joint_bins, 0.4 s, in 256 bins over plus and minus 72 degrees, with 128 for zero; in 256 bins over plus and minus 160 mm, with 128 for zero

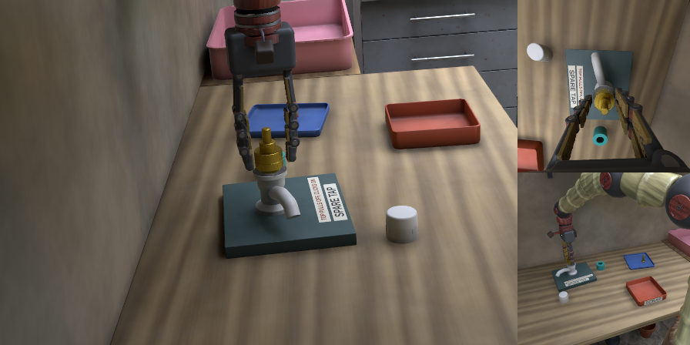R joints -35 58 15 47 0 59 101, 690 463 114, 1 1 -100, 91 41 1, 49. Torso joints 312. Camera 341 1535 559, 30 -87 -39, -95 -29 -9

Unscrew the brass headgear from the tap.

128 128 128 128 127 128 213 95 128
